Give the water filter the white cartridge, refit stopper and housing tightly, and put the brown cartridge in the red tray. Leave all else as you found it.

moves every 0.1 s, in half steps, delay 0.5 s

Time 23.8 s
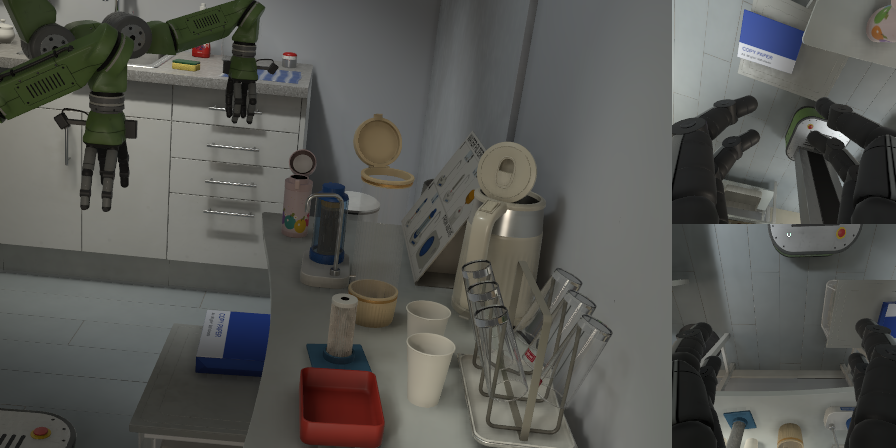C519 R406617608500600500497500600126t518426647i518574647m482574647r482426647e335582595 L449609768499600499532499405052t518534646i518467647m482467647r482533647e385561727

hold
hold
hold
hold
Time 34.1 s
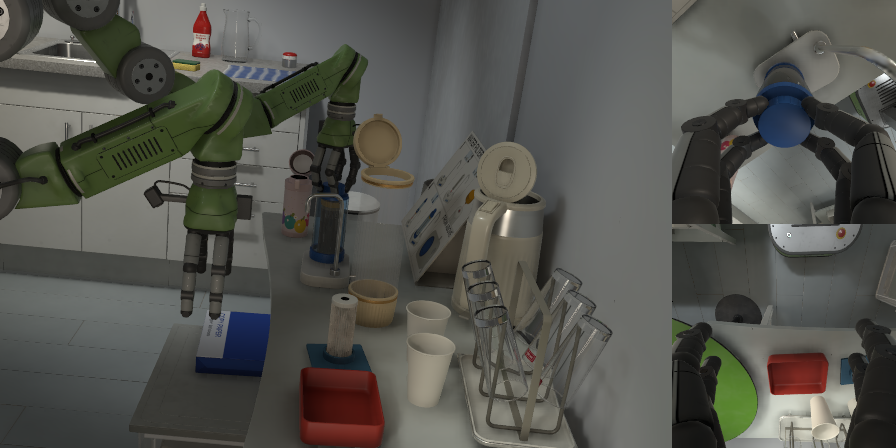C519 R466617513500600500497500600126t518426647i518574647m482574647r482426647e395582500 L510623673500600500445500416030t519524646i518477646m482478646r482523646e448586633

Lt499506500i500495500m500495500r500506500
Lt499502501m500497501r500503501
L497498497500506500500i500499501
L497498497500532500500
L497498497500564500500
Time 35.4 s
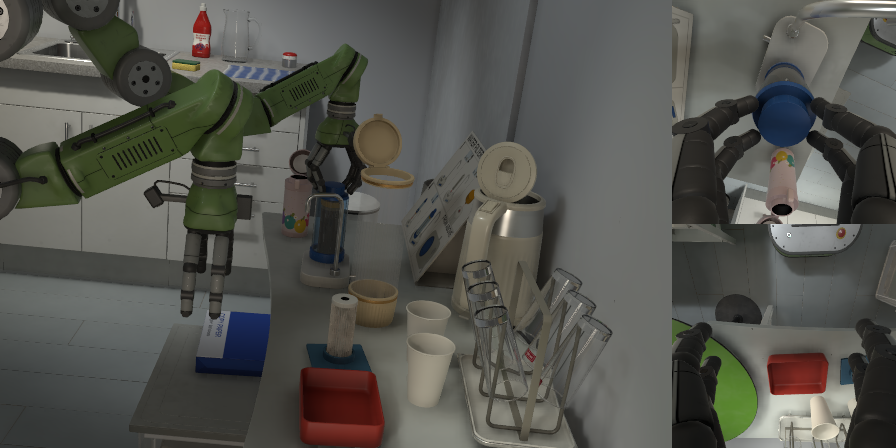C519 R466617513500600500497500600126t518426647i518574647m482574647r482426647e395582500 L510623673500600500401500485046t518531647i518469647m482469647r482531647e448584634

L497496497500608500500
L497498497500608500500
L499498499501608499500
L497498500501608499500
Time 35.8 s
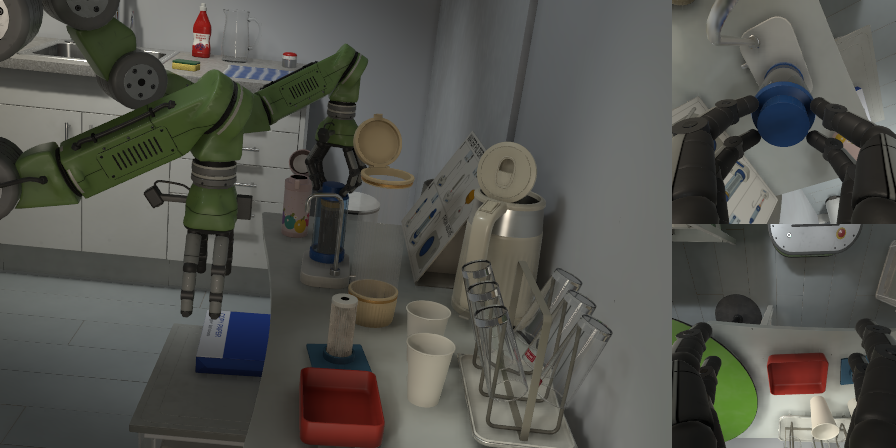C519 R466617513500600500497500600126t518426647i518574647m482574647r482426647e395582500 L510623673500600500421500562046t518531647i518469647m482469647r482531647e447583633

L497498497500608500500
L497496497501608501500
L497498497501608499500
L497498497501608499500
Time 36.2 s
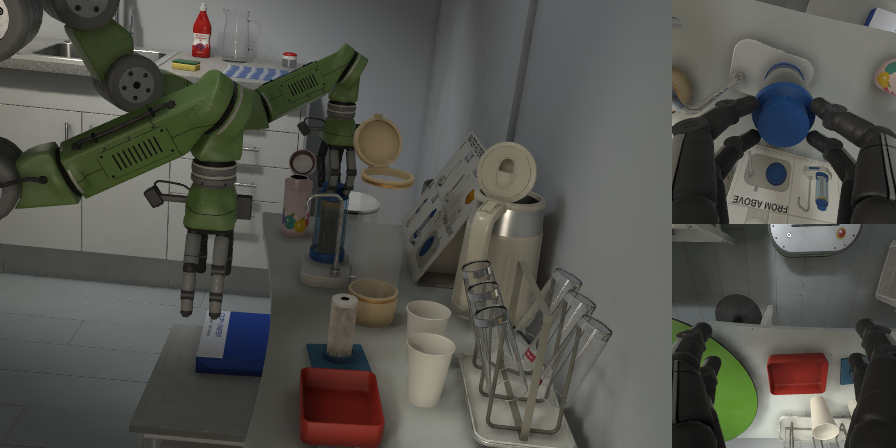C519 R466617513500600500497500600126t518426647i518574647m482574647r482426647e395582500 L510623673500600500491500600046t518531647i518469647m482469647r482531647e447580633

L499498499500608500500
L499498499500608500500
L499496499501608499500
L497498497501608499500
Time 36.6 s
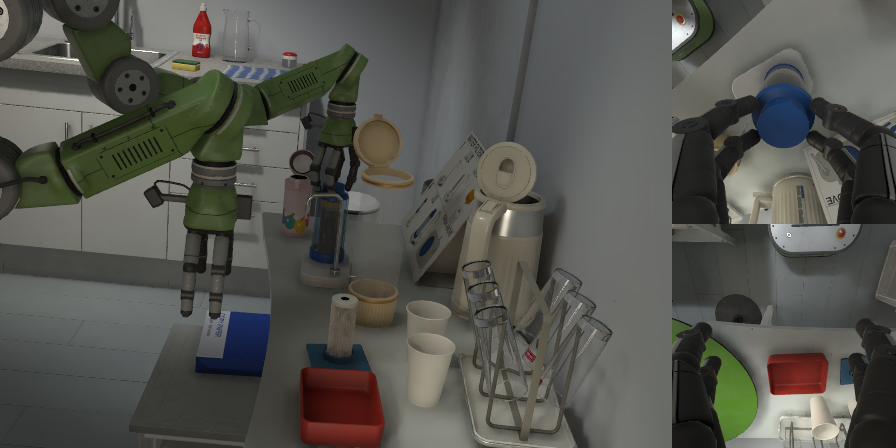C519 R466617513500600500497500600126t518426647i518574647m482574647r482426647e395582500 L510623673500600500567500575046t518531647i518469647m482469647r482531647e446578632

L497498497500608500500
L497496497500608500500
L499496499500608500500
L499498499500606500500
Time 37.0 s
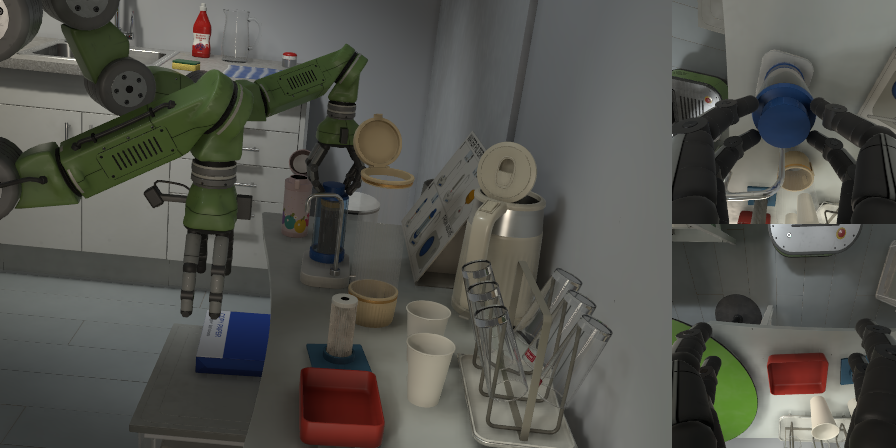C519 R466617513500600500497500600126t518426647i518574647m482574647r482426647e395582500 L510623673500600500600500502046t518531647i518469647m482469647r482531647e446575632

L499498499501596499500
L497498497501580499500
L497498497500546500500
L499498499500516500500
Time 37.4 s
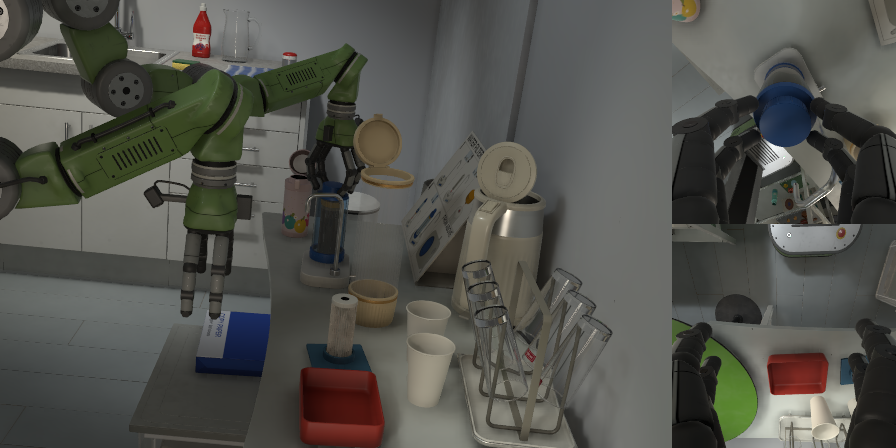C519 R466617513500600500497500600126t518426647i518574647m482574647r482426647e395582500 L510623673500600500570500428046t518531647i518469647m482469647r482531647e445571632

hold
Lt500497500i500503500m500503500r500496500
Lt500491500i500509500m500509500r500491500
Lt500496499i500505499m500505499r500495499
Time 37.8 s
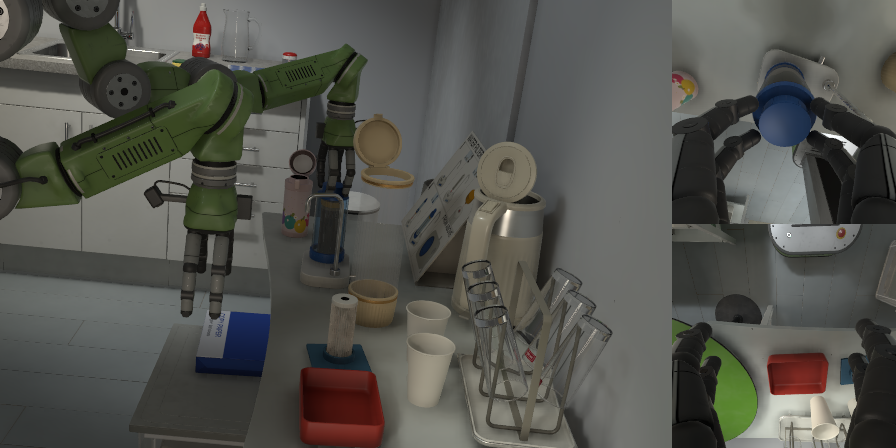C519 R466617513500600500497500600126t518426647i518574647m482574647r482426647e395582500 L510623672500600500520500402046t518531647i518469647m482469647r482531647e445569631

Lt500487496i500520494m500519494r500481494
Lt500478491i500531486m500531486r500469486
Li500529488m500528488r500471488
Lm500526489r500472488
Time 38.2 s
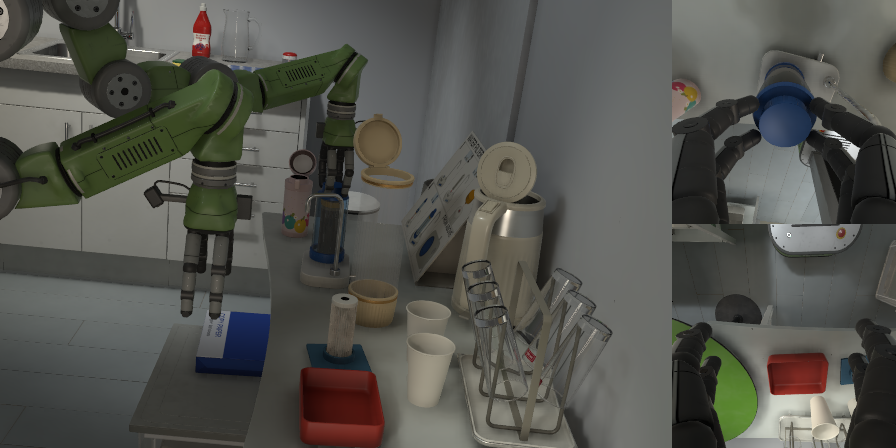C519 R466617513500600500497500600126t518426647i518574647m482574647r482426647e395582500 L510623673500600500519500402040t518528647i518472647m482472647r482528647e445569631

Lt500478491i500531486m500529487r500468486
Lt500475489i500535483m500533484r500465483
Lt500473488i500538480m500536481r500462480
Lt499473488
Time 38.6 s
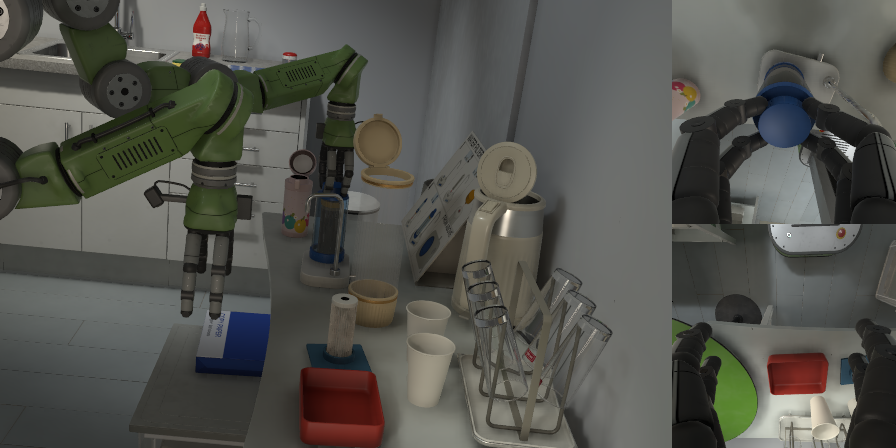C519 R466617513500600500497500600126t518426647i518574647m482574647r482426647e395582500 L510623673500600500519500402029t519523645i518478645m482479645r482522645e445569631

hold
hold
L497492500
L496490499
hold
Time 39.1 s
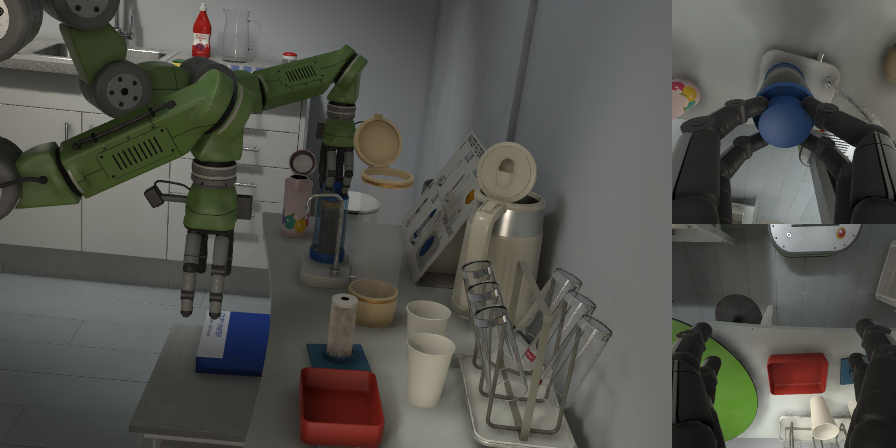C519 R466617513500600500497500600126t518426647i518574647m482574647r482426647e395582500 L510623673500600500519500402028t519522645i518478645m482480645r482522645e445569631

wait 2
L499490499500472500500
L499490499500442500500
L499490499500420500500
L497490497500404500500
L499490499501400499500
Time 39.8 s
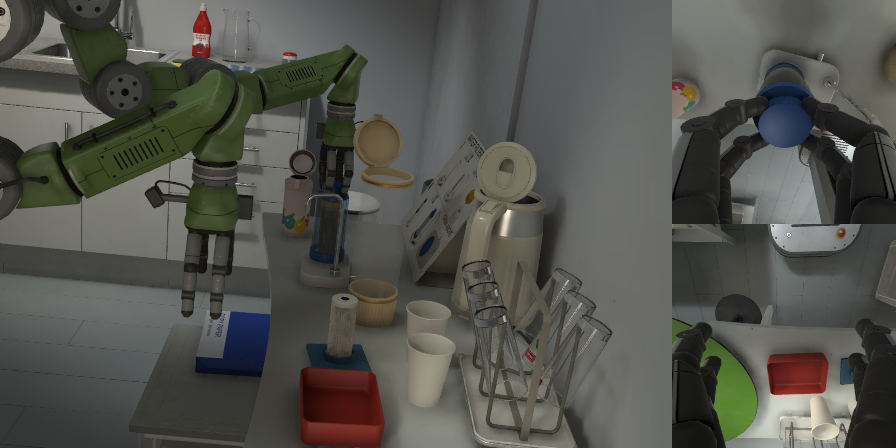C519 R466617513500600500497500600126t518426647i518574647m482574647r482426647e395582500 L510623673500600500519500402028t519522645i518478645m482480645r482522645e444569631

L497490497500398500500
L497490497500398500500
L499490499500398500500
L499490499500398500500
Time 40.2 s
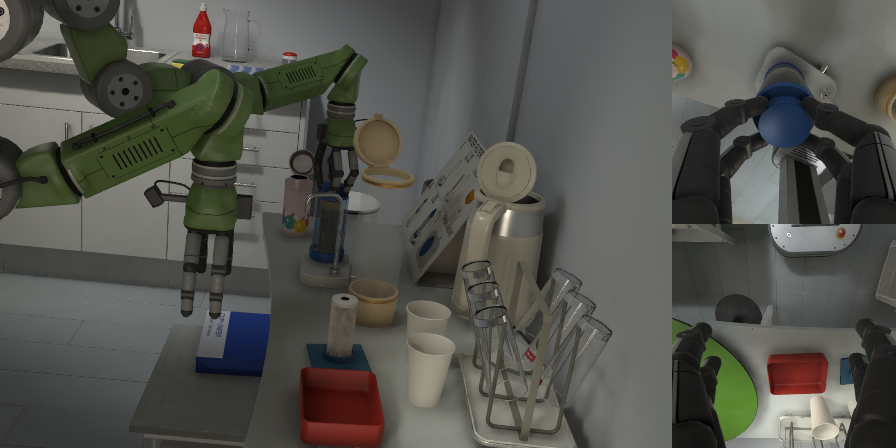C519 R466617513500600500497500600126t518426647i518574647m482574647r482426647e395582500 L510623673500600500562500421028t519522645i518478645m482480645r482522645e445571632

L499490499500398500500
L497490497500398500500
L497490497500398500500i501537481m501535482r501463481
L497490497500398500500
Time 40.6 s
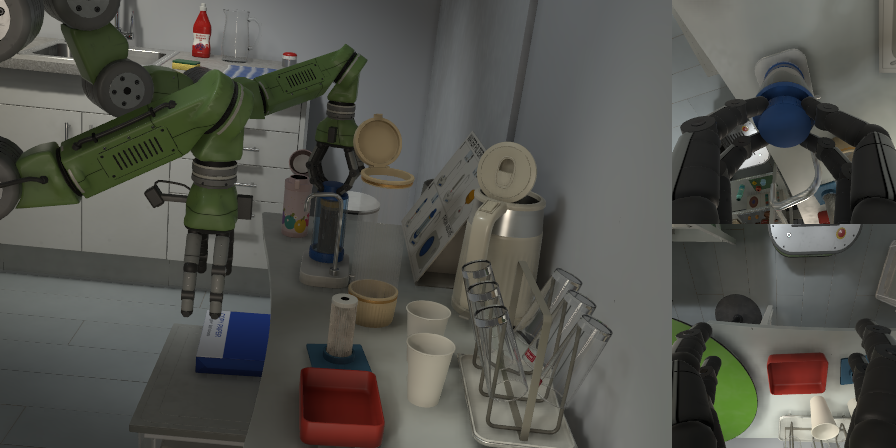C519 R466617513500600500497500600126t518426647i518574647m482574647r482426647e395582500 L510623673500600500599500486028t519522645i518478645m482480645r482522645e445575632

L497490497500398500500
L497490497500398500500
L498490496500398500500
L498490496500398500500
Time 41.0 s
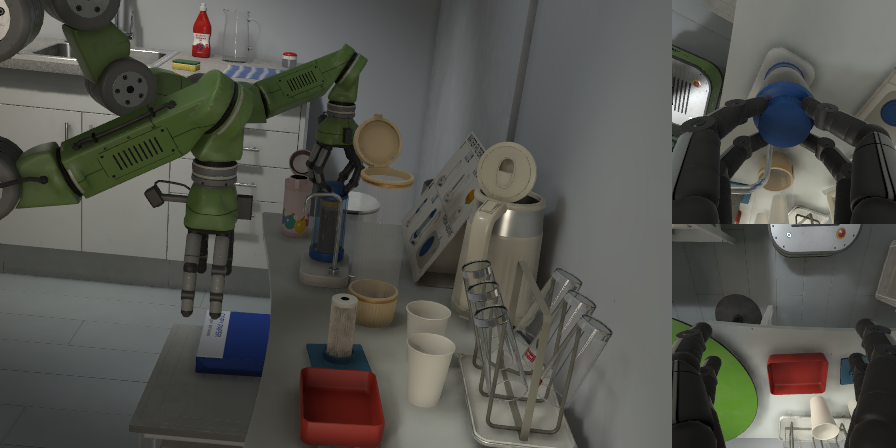C519 R466617513500600500497500600126t518426647i518574647m482574647r482426647e395582500 L510623673500600500581500559028t519522645i518478645m482480645r482522645e446578632

L497490497500400500500
L497490497500398500500t499474489i501537481m501535482r501463482
L497490497500398500500i501537481m501535482r501464482
L497490497500398500500i501537481m501535482r501464482
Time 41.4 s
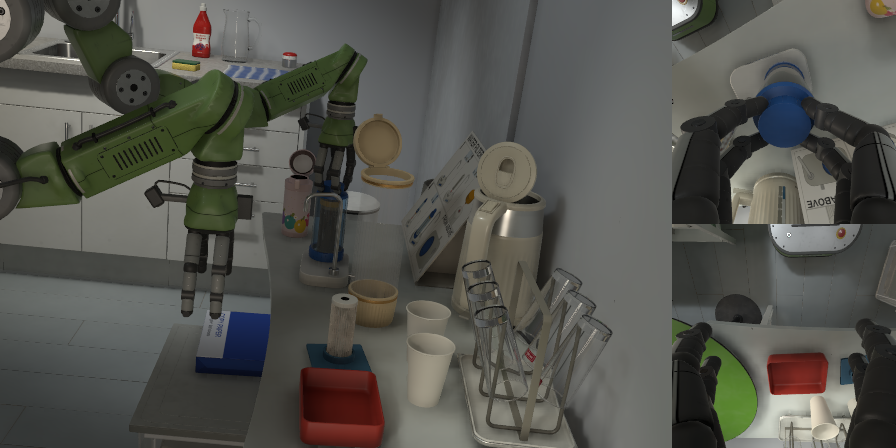C519 R466617513500600500497500600126t518426647i518574647m482574647r482426647e395582500 L510623673500600500517500599028t519522645i518478645m482480645r482522645e447580633

L498490496500398500500i501537480m501535482r501464481
L498490496500398500500t499475489i501536481m501534483r501464482
L498490496499398499500i501536481m501534483r501464482
L497492497500398500500i501536481m501534483r501465482
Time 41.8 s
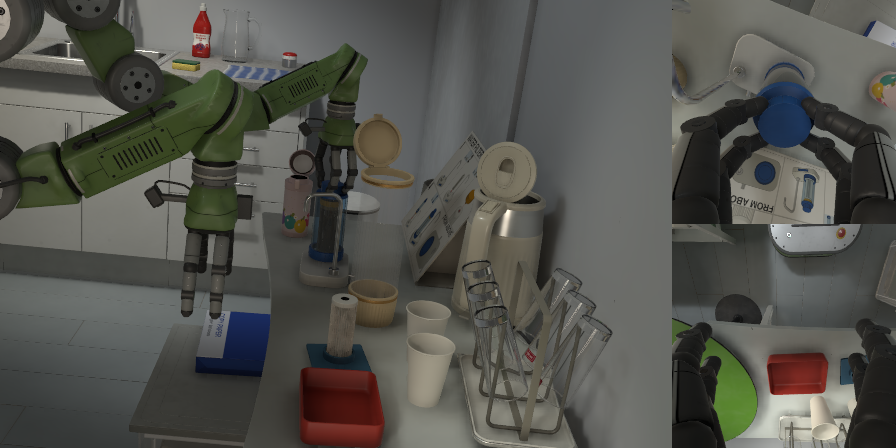C519 R466617513500600500497500600126t518426647i518574647m482574647r482426647e395582500 L510623673500600500443500582028t519522645i518478645m482480645r482522645e447582633

L497492497500400500500i501536481m502534483r502465482
L498490496501398499500i502536482m502533483r502465482
L498490496500400500500i502536482m502533483r502465482
L497492497499414499500i502536481m502534483r502465482
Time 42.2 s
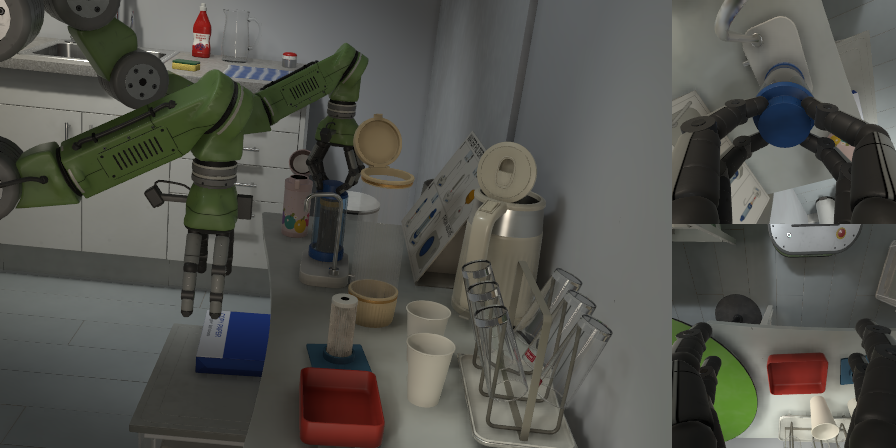C519 R466617513500600500497500600126t518426647i518574647m482574647r482426647e395582500 L510622673500600500402500520028t519522645i518478645m482480645r482522645e448584633

L497492497499432499500t499481493i501528488m501526489r501472489
L497492497500460500500t500493498i500510497m500509497r500490497
L498492496t500501500i500499500m500499500r500501500
Lt500501500i500499500m500499500
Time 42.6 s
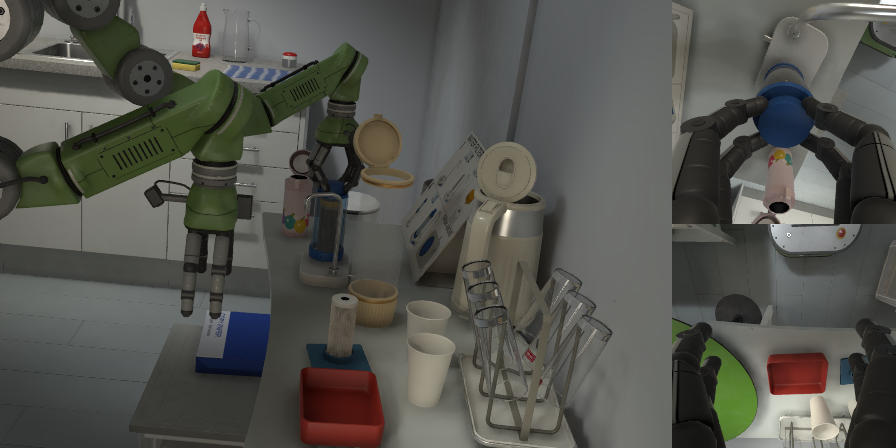C519 R466617513500600500497500600126t518426647i518574647m482574647r482426647e395582500 L510622673500600500416500446028t519522645i518478645m482479645r482522645e448585634

Lt500502500i500499500m500499500r500501500
Lt500502500i500499500m500500499r500502500
Lt500505500i500496500m500496500r500505500
Li500495500m500495500r500507500
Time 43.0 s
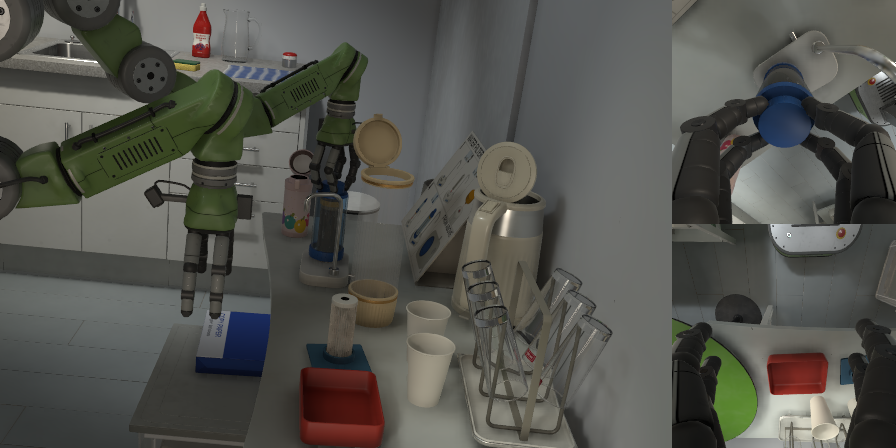C519 R466617513500600500497500600126t518426647i518574647m482574647r482426647e395582500 L510622673500600500445500416030t519523646i518477646m482478645r482523646e448585634

L497498497500500500500t499504500m500494500r500505500
hold
L496500499500506500500m500498500
L497498497500534500500
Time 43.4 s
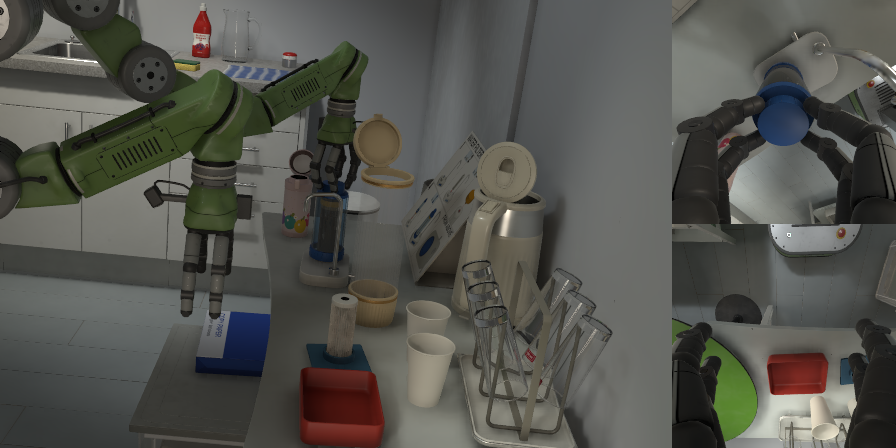C519 R466617513500600500497500600126t518426647i518574647m482574647r482426647e395582500 L510622673500600500445500416036t519526646i518474646m482475646r482525646e448585634

L497498497500566500500t500500501m500501501
L497498497500588500500
L497498497501602499500
L499498499501606499500
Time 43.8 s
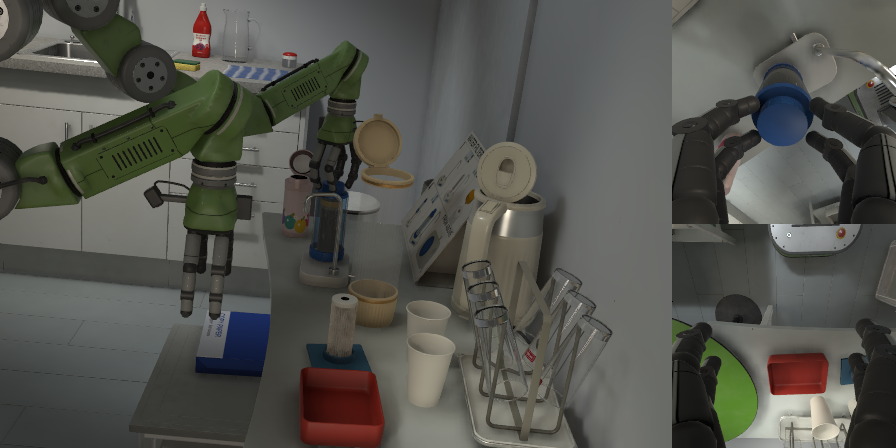C519 R466617513500600500497500600126t518426647i518574647m482574647r482426647e395582500 L510622673500600500445500417045t518530646i518470646m482469646r482531646e448585634

L499498499500608500500
L499496499500608500500
L497496497500608500500
L497498497500608500500
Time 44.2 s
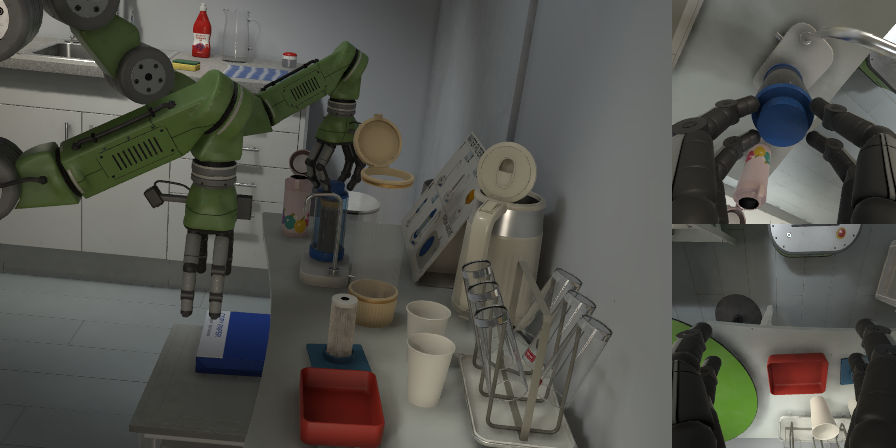C519 R466617513500600500497500600126t518426647i518574647m482574647r482426647e395582500 L510622673500600500410500456045t518531647i518469646m482469647r482531646e448585634

L497498497500608500500
L497498497501608499500
L499496499501608499500
L499498499500608500500
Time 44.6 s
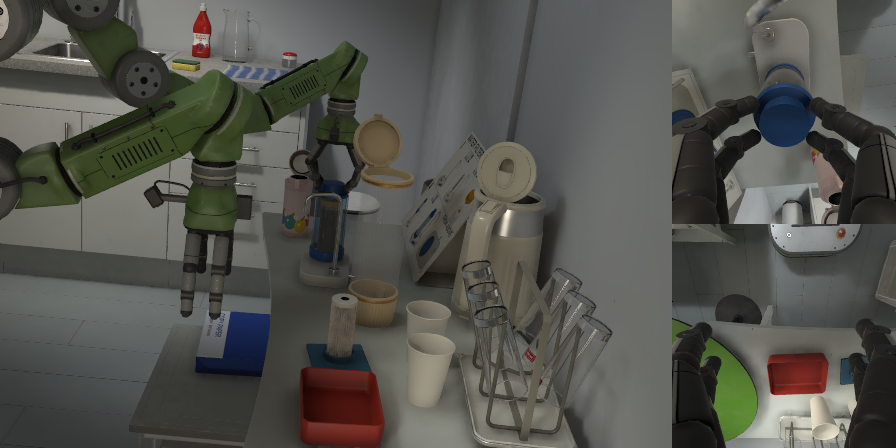C519 R466617513500600500497500600126t518426647i518574647m482574647r482426647e395582500 L510622673500600500406500535045t518530647i518469646m482469647r482531646e448583633

L499498499501608501500
L497498497501608499500
L497496497501608499500
L497496500500608500500
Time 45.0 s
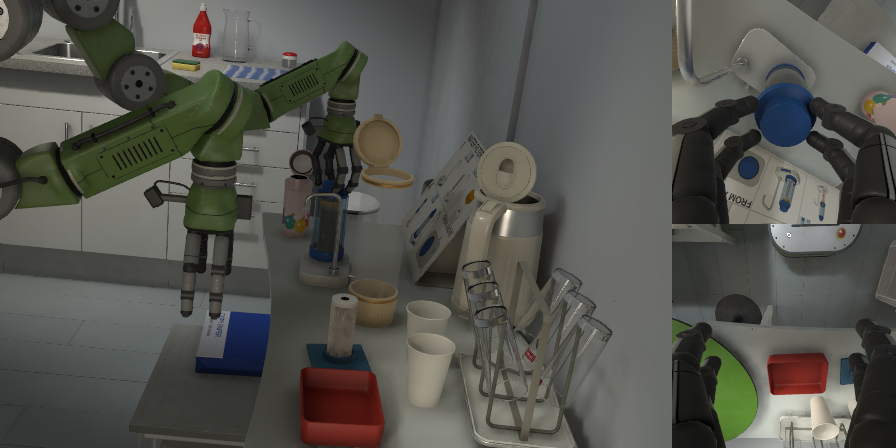C519 R466617513500600500497500600126t518426647i518574647m482574647r482426647e395582500 L510622673501600500461500592045t518530647i518469646m482469647r482531646e447581633

L499498499500608500500
L499498499501608499500
L497498497501608499500
L497496497500608500500
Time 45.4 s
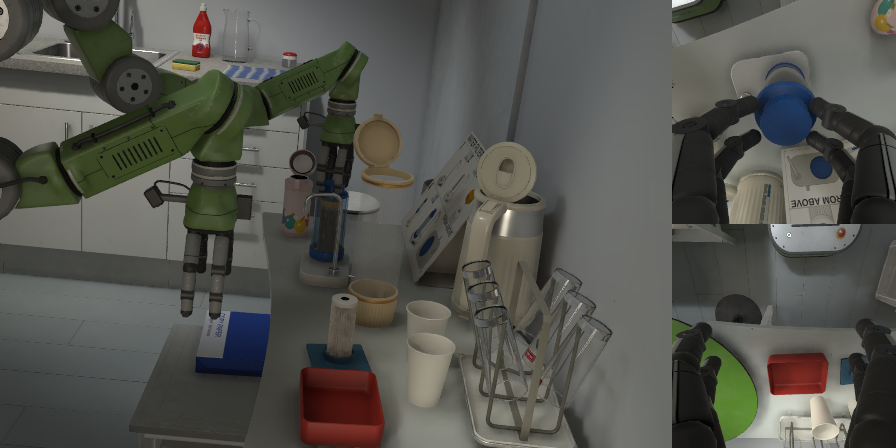C519 R466617513500600500497500600126t518426647i518574647m482574647r482426647e395582500 L510622673500600500541500591045t518530647i518469646m482469647r482531646e446578633

L499496499500608500500
L499498499500608500500
L497498497500608500500
L497498497501608499500
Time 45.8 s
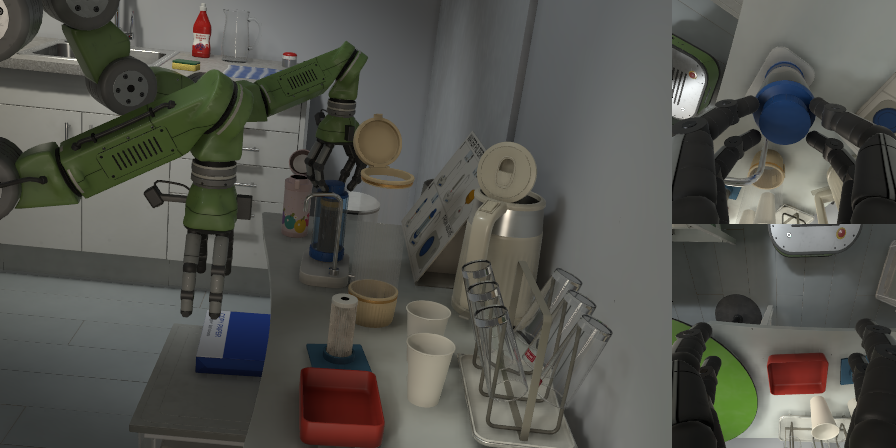C519 R466617513500600500497500600126t518426647i518574647m482574647r482426647e395582500 L510622673500600500595500533045t518530647i518469646m482469647r482531646e446575632

L499498499501606499500
L499498499500596500500
L497498497500580500500
L497498497500546500500
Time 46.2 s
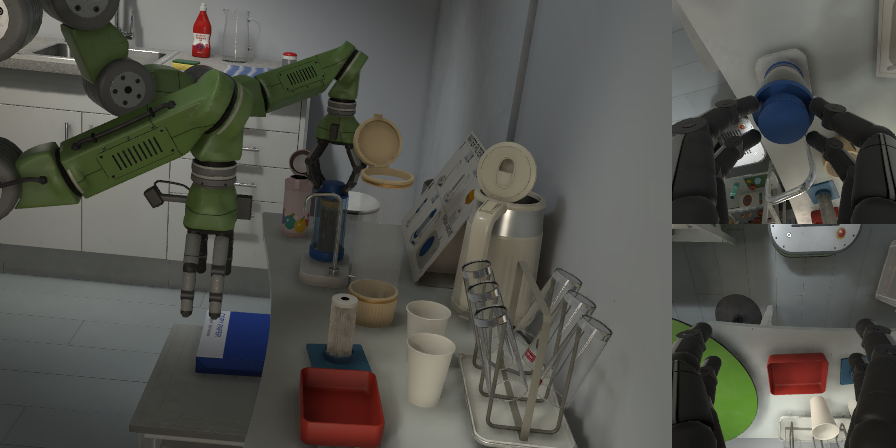C519 R466617513500600500497500600126t518426647i518574647m482574647r482426647e395582500 L510622673500600500588500453045t518530647i518469646m482469647r482531646e446571632

hold
L499496499500502500500
Lt500497500i500502501m500503500r500498501
Lt500494500i500508501m500509500r500492501
